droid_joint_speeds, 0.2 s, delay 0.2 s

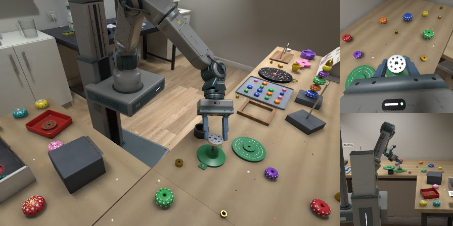R joints 45 35 44 109 -95 54 -63, 610 -244 91, 37 -65 -66, -87 -50 0, 50. Torso joints 451. Camera 675 -731 525, -35 72 -60, 88 47 6

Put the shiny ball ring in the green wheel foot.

[-0.03, 0.06, -0.05, 0.02, -0.09, 0.00, 0.10, 0.63, 0.000]
